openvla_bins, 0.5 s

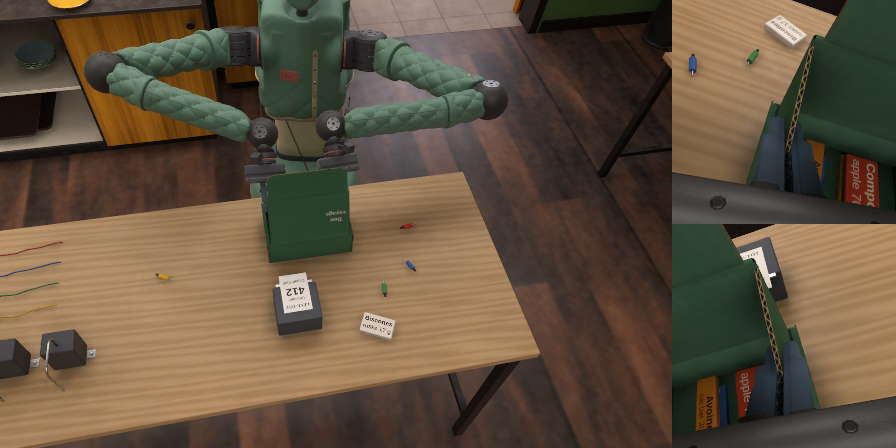R -189 -45 1574, 8 100 1, -99 8 -8, 3. L 23 -73 1604, 18 98 3, -96 18 -21, 3. Base. Camera 1423, 4 -58 -81

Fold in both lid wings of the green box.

122 129 157 59 127 114 8 126 129 157 61 147 122 8 128 128 128
